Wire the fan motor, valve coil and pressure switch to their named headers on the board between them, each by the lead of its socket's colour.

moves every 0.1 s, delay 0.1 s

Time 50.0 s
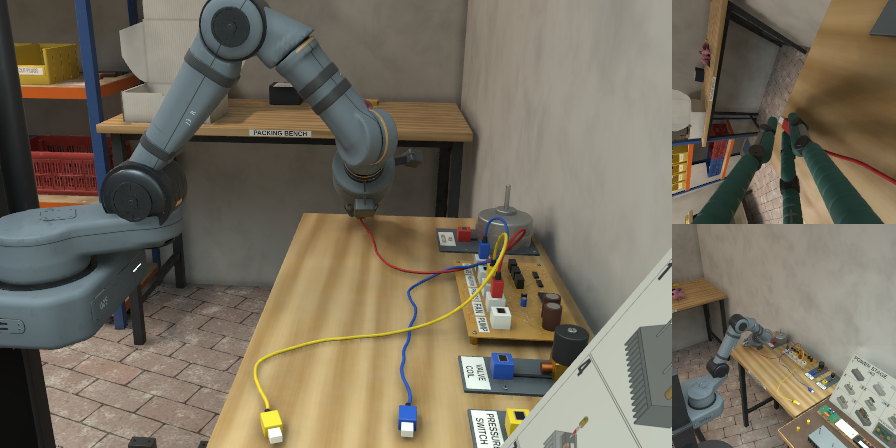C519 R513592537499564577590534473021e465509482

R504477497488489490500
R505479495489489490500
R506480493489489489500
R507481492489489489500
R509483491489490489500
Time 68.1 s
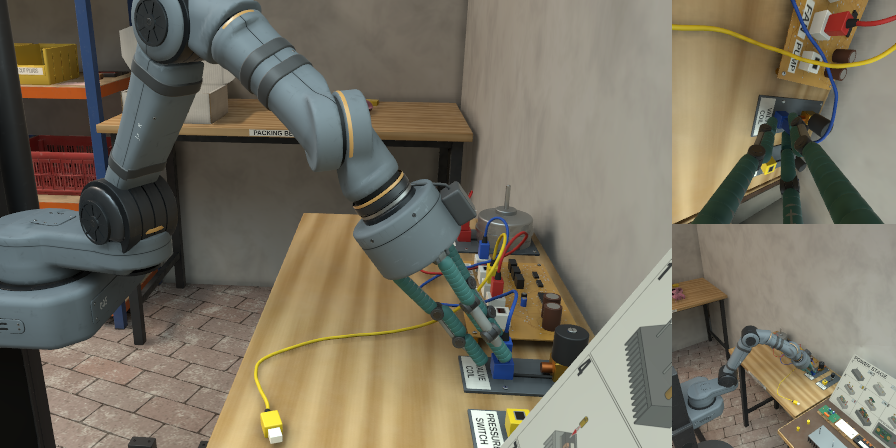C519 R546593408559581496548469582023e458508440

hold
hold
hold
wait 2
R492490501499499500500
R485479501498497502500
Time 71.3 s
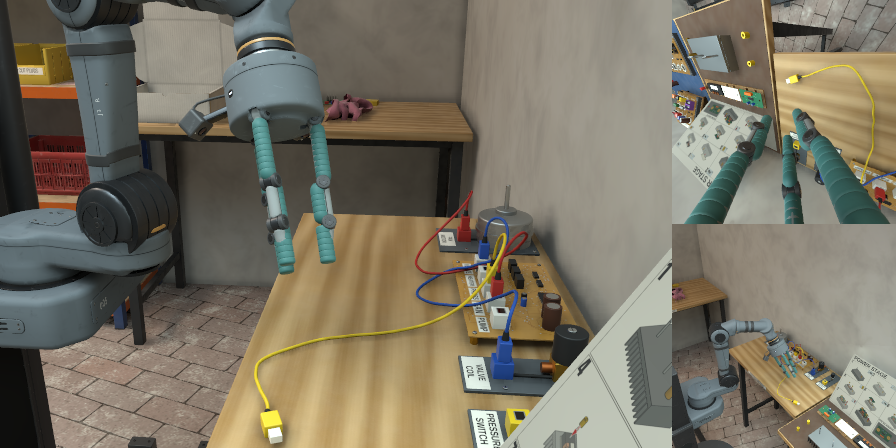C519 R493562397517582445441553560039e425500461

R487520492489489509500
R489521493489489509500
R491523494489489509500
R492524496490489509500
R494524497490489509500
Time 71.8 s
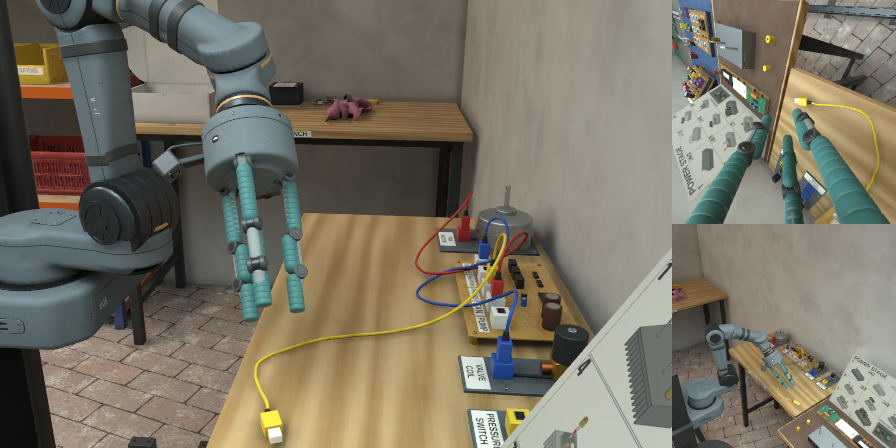C519 R486573393518571432421552534039e421500464

R497518497492492507500
R499511498495495504500e508499502
R501506498496496502500e513499513
R500507499497496503500e518499522
R499509501497496503500e519499520
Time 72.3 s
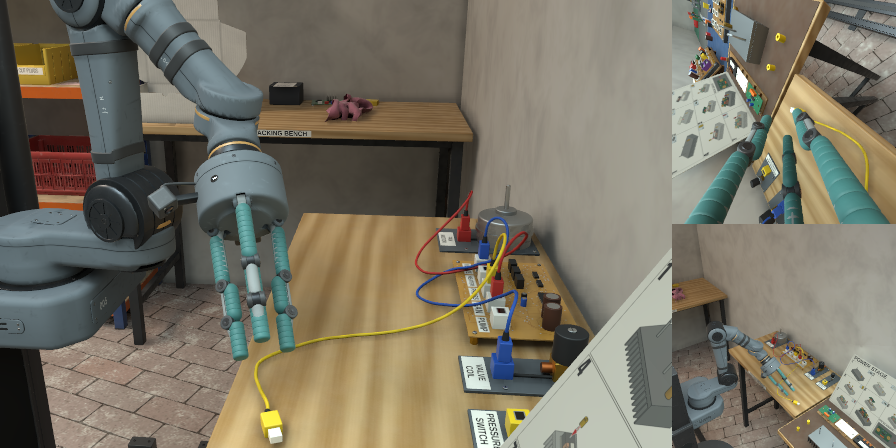C519 R485581391521563426413547515039e426500467

R498508500497497503500e517500514
R498512498496497504500e521501508
R499519497495495504500e525503501
R500517499496496503500e519504497
hold
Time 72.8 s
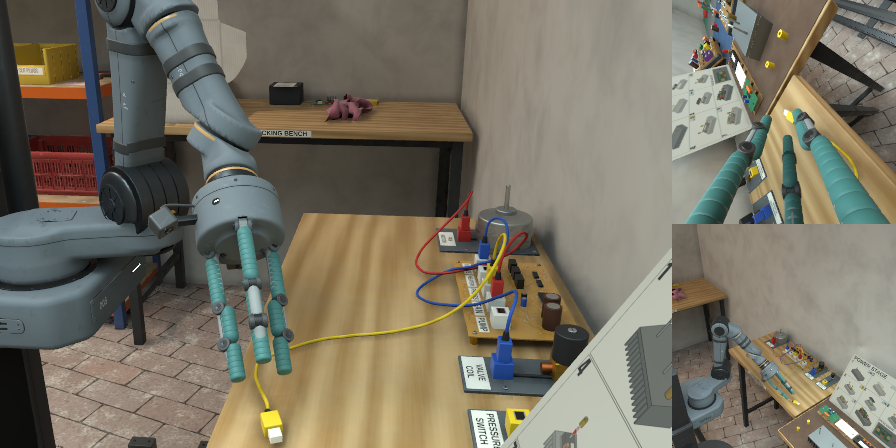C519 R484589391523560423409541505039e437500473

R500500500
hold
hold
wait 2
R500500499
hold
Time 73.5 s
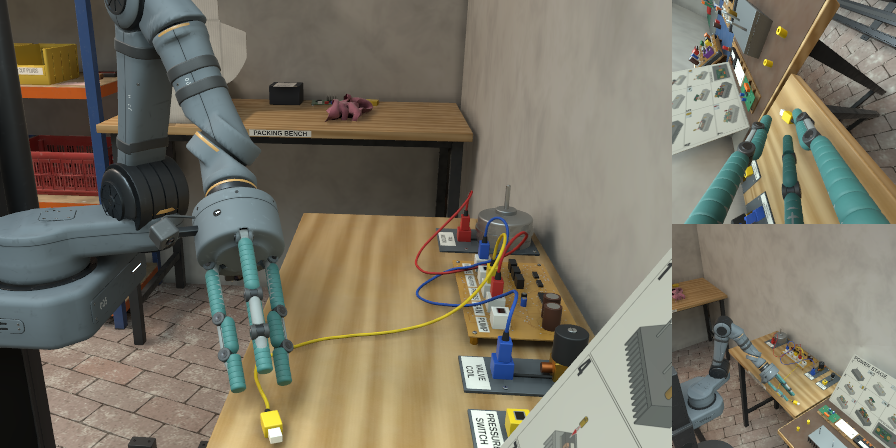C519 R484590391523559423408540503039e439501472

hold
R503504494500499500500
R506508489
R506510486e513506488
R505510487500499500492e512507490
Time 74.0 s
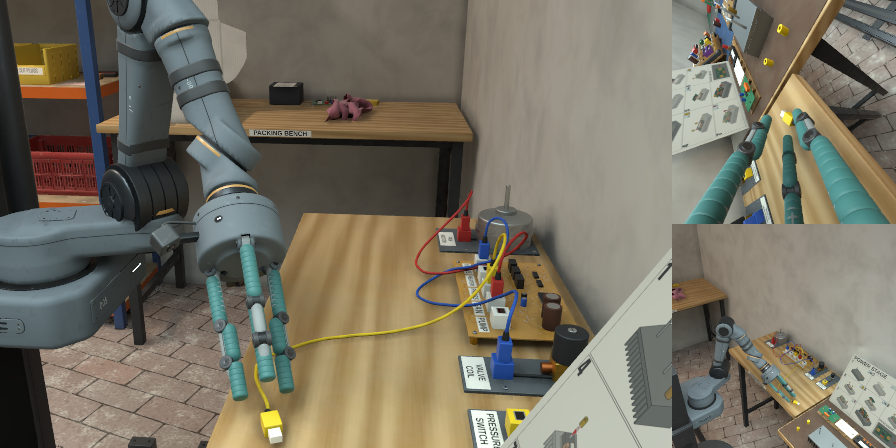C519 R486593387524559423408540502039e443502468

R504509490e510507490
R503508491
R502505494
hold
hold
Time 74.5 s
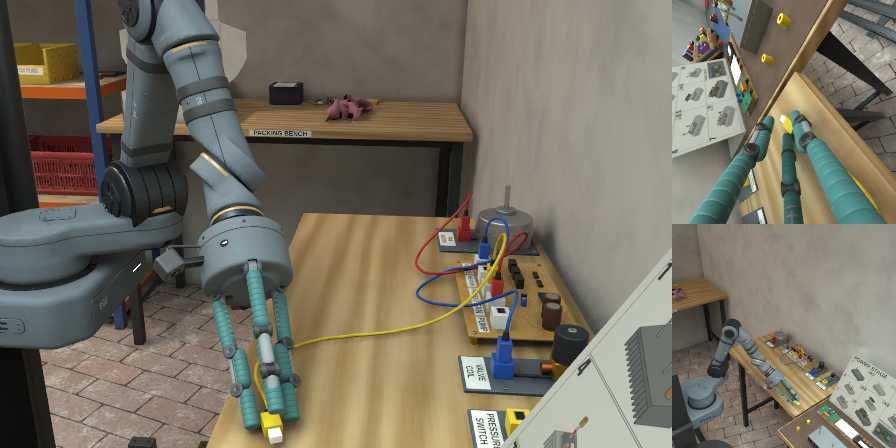C519 R488596383525559423408540501031e446504464

R500501498500501500481
hold
hold
hold
R500500501
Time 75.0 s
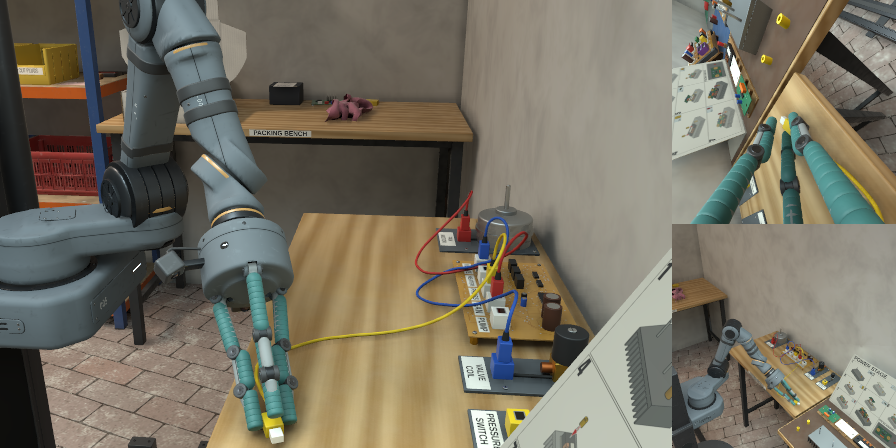C519 R488596382524559423409540502023e447504464

hold
hold
hold
hold
hold
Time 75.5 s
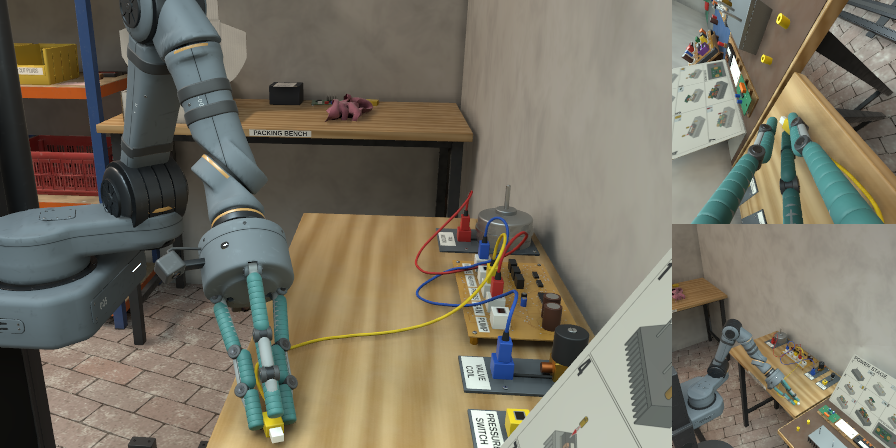C519 R488597383524559423409540502021e447504464

R500491499503503498500
R500482499506506495500
R502480499508508494500
R505481499508509493500
R507482499509510492500
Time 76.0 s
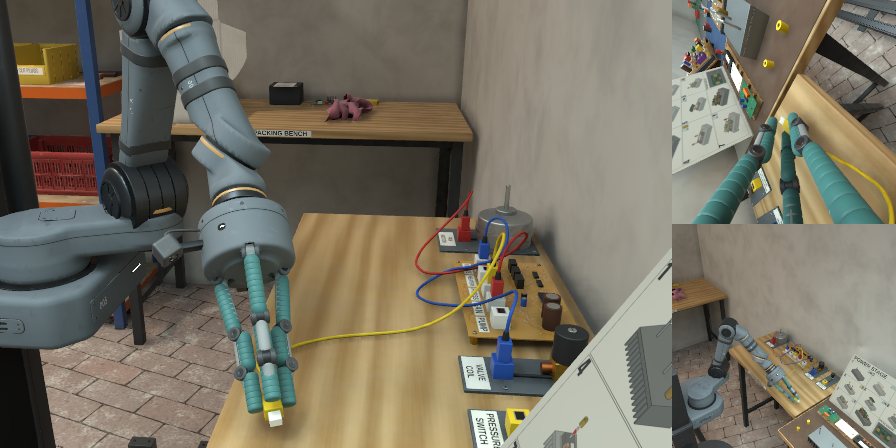C519 R488589382521564426412546515021e442502468

R507483498510510492500
R508483498510510491500
R510484499511511491500
R512484500512512491500
R514486500512512490500
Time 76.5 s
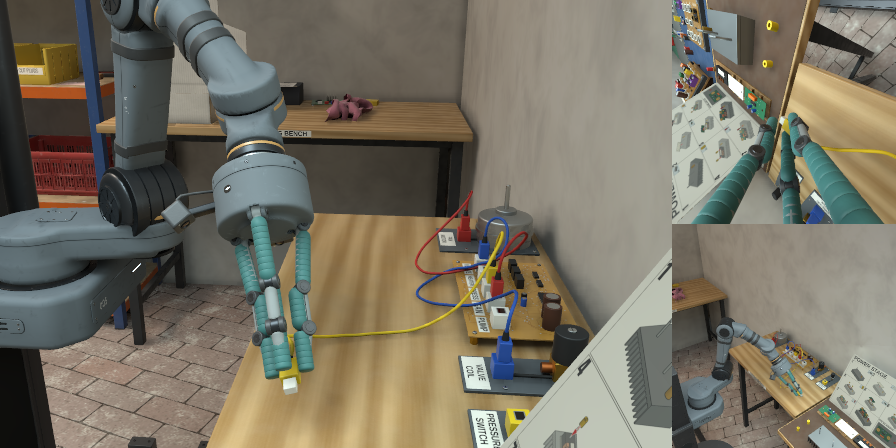C519 R492581381518573434424553538021e440501466

R515487499512512490500
R516488499512512491500
R517490499512512491500
R518491499512512490500
R519492499511511490500
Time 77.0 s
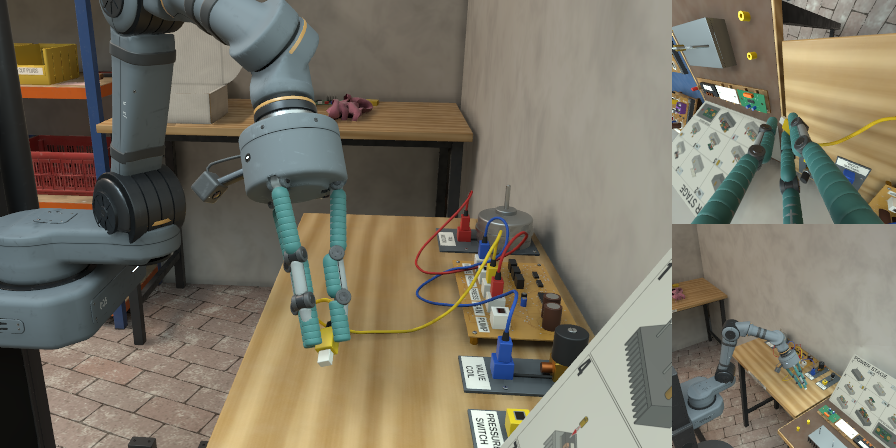C519 R500574381518584448446552566021e443501458

R519493499511511490500
R519495499511512490500
R520496499511512490500
R520497499512512490500
R520499499512512491500
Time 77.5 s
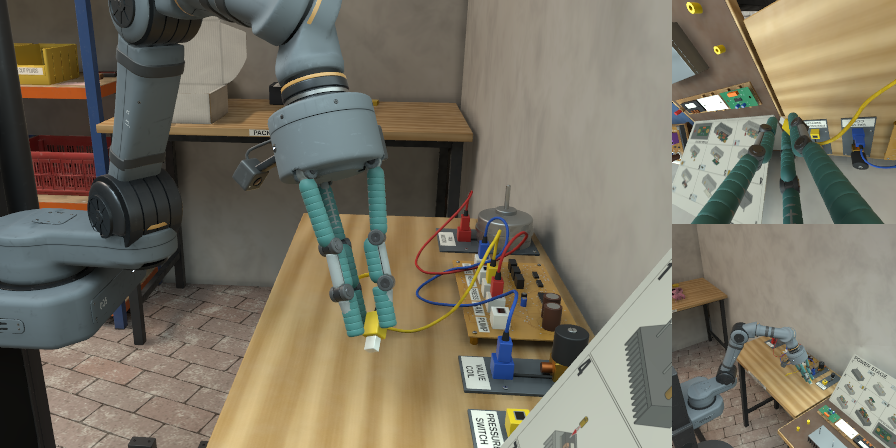C519 R511570381523590462472543586021e449504448

R521500499511512491500
R521502499511512490500
R520503499511512490500
R520504499511512490500
R520505499511512490500
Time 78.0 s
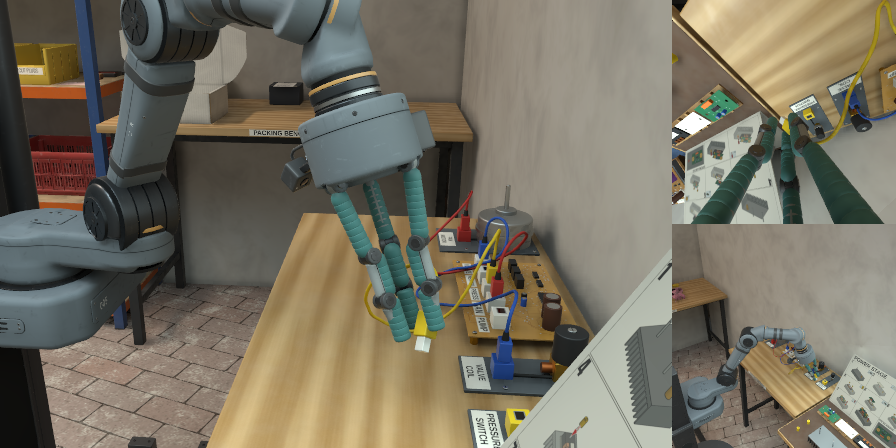C519 R523571381532592477502523597021e456509436

R520507499512512490500
R520508499512512490500
R519509499511512490500
R518510499511512490500
R517512500511512490500
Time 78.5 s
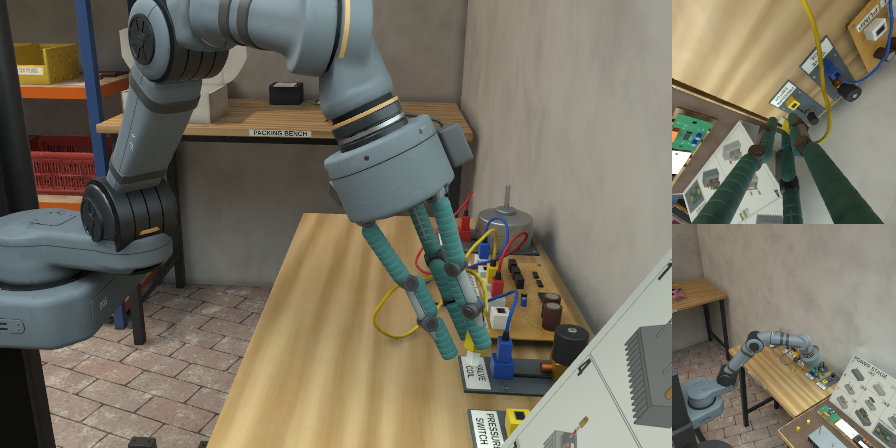C519 R533575380543589488525501597021e459512431

R517514500511512490500
R516515500511512491500
R514516499510511491500
R511517500508509493500
R508515500505506495500
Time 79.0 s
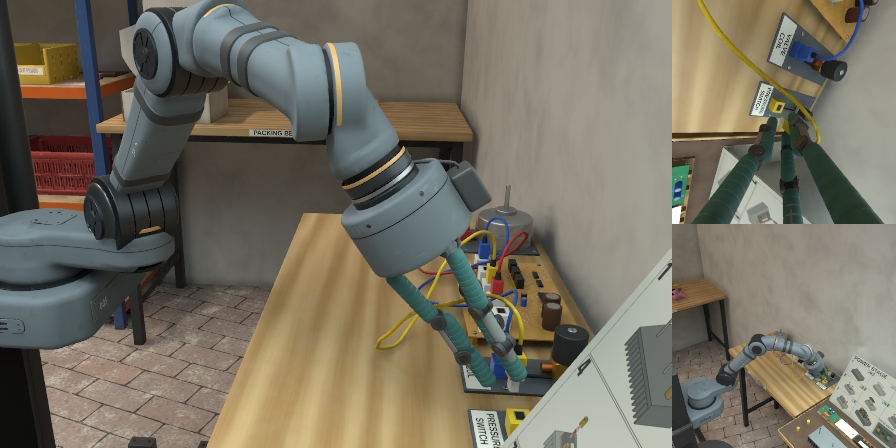C519 R543584380558582495544474586021e461516427

R504508500502503498500
R501502500
hold
hold
hold
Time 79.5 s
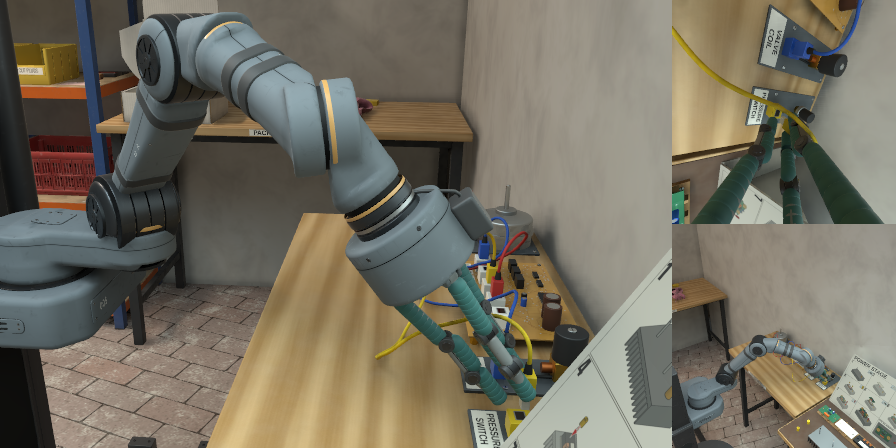C519 R544587380560580495547470583021e461517427

hold
R500503501501500500500
R500506502
R500507502501500500500
R499506502
R499506501
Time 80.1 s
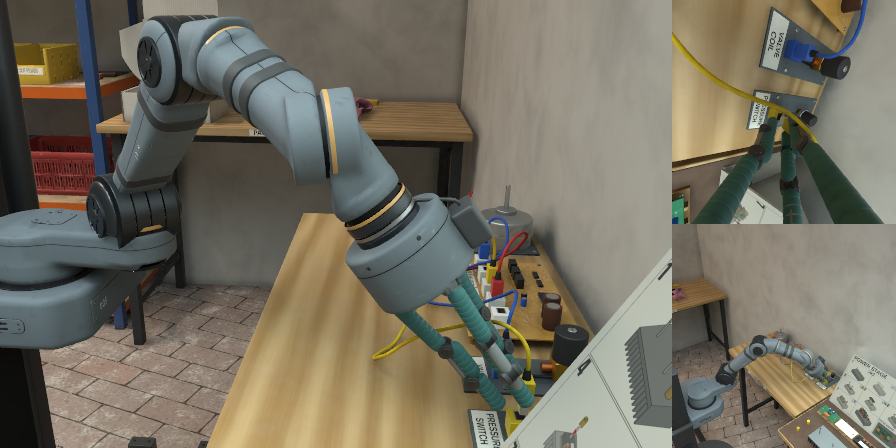C519 R544589381560580497547469583021e462518427

R500507500
R500508500
R500510500
R500514499
R500514499
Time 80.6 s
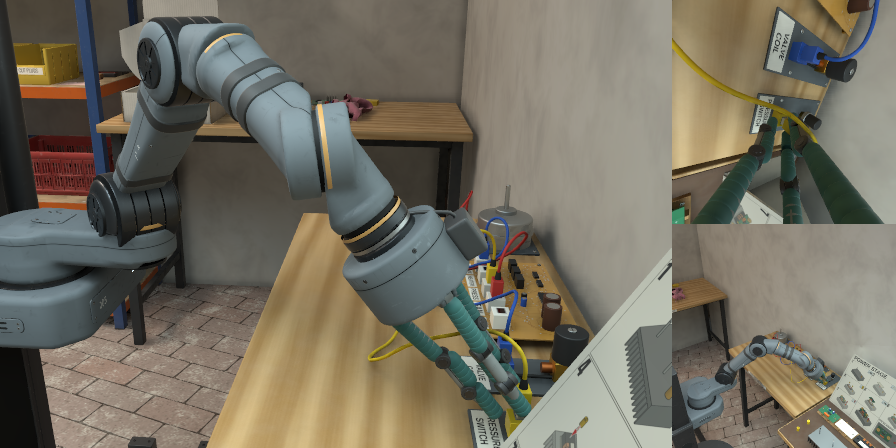C519 R544592382560580497547468583021e462518427

R500515499
R501519499
hold
R500514499
hold
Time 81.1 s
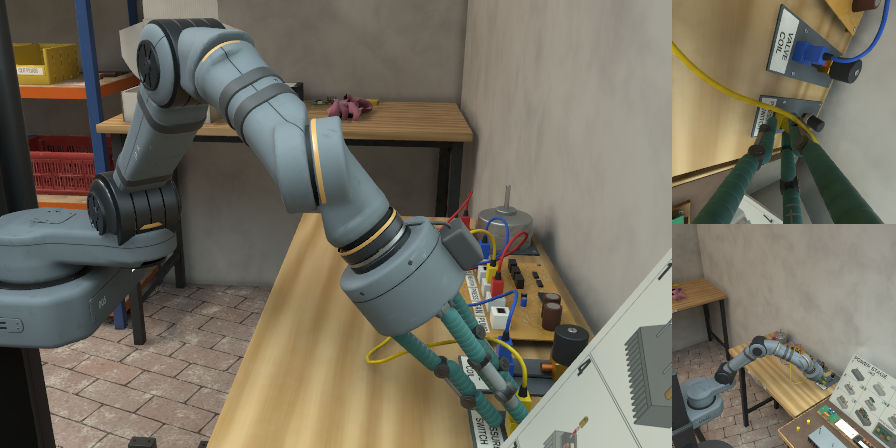C519 R544594382562578496546468583021e462519427

hold
R500508499
R500503499
R500501499
R500499499
hold
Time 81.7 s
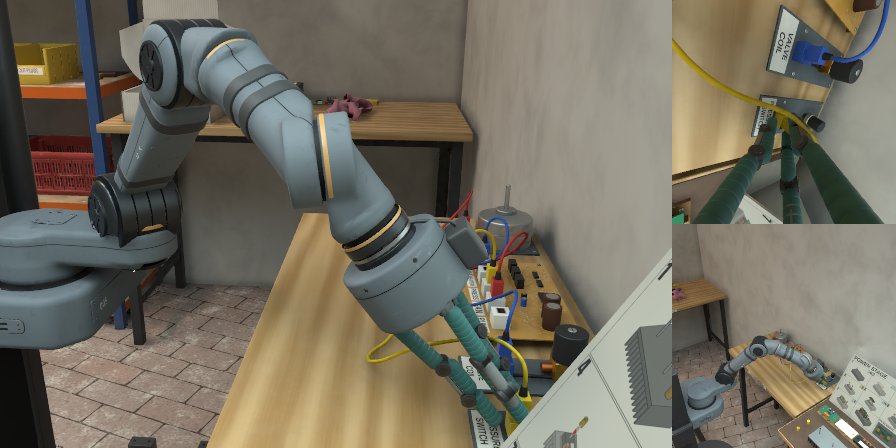C519 R544593382560580496547469583021e462519427

R500499499
hold
hold
R500499499500500500518
hold
hold
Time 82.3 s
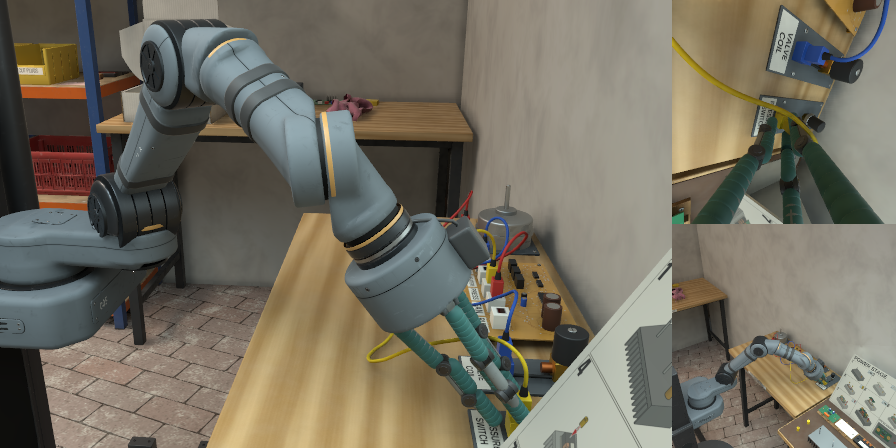C519 R544593381560580497547469583023e462519427

hold
hold
hold
R500500501
hold
hold
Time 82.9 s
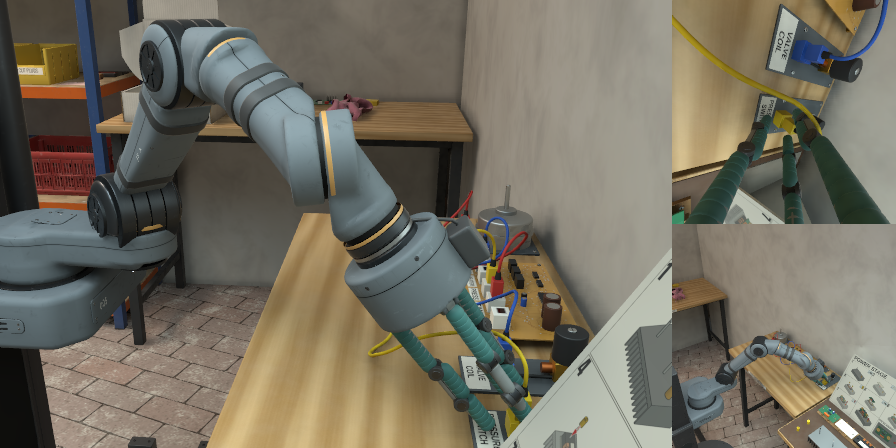C519 R544593381560580497547469583039e462519427

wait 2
R491489501
R482476501
R474464501
R471459502501500500540
R470457502501500500540
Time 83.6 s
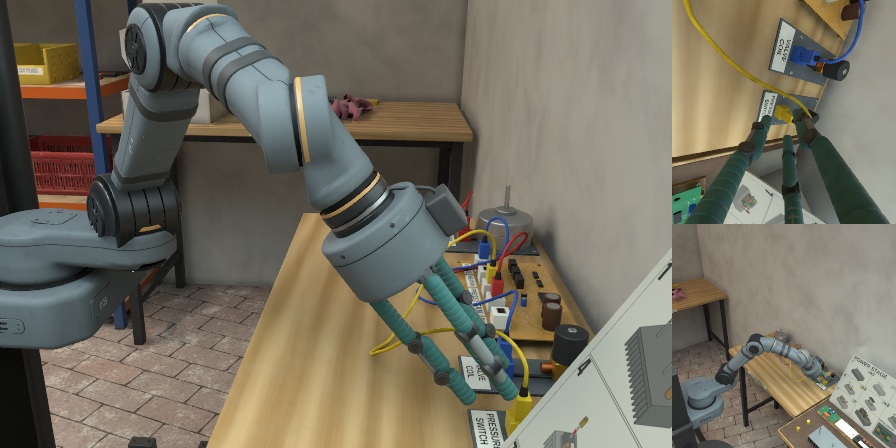C519 R537584382560580496547469583039e457513430

R469457503501500500540
R470457503500500501540
R473459503
R478465502
R483473501501499500500
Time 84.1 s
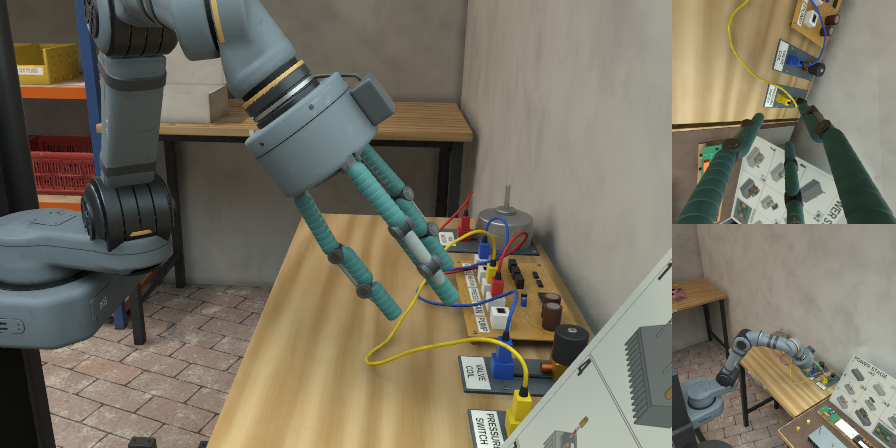C519 R521560383560580496547469582068e445505436

R490485501
hold
hold
hold
R500500499
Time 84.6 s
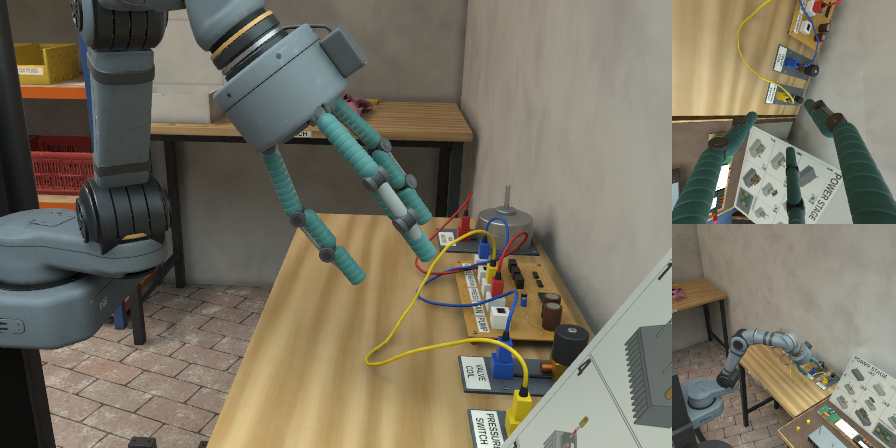C519 R517553384560580497547468582083e442504436

hold
hold
hold
hold
hold
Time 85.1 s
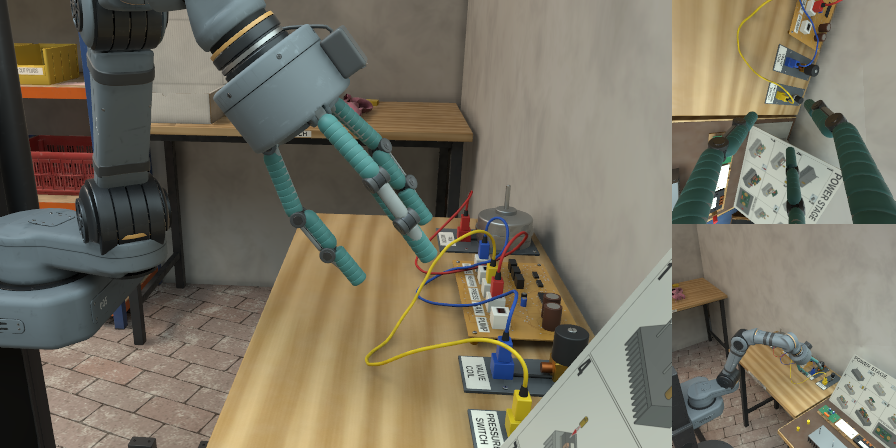C519 R517553383560580497547468582083e442504435

hold
hold
hold
hold
hold
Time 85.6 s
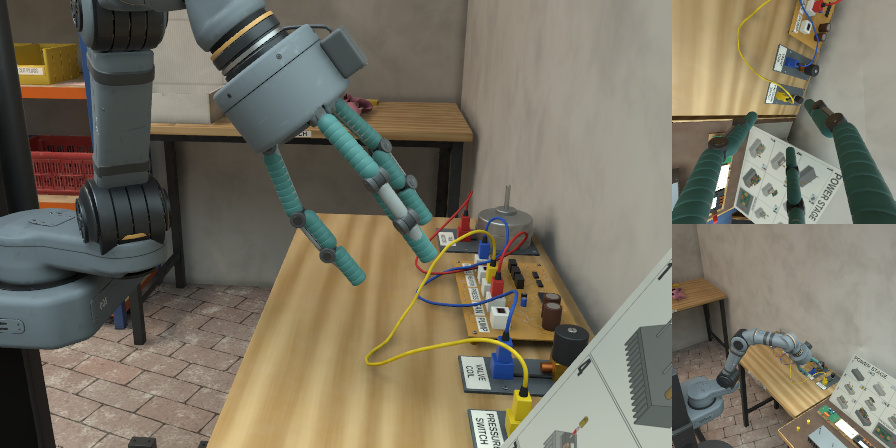C519 R517553383560580497547468582083e442504435

done
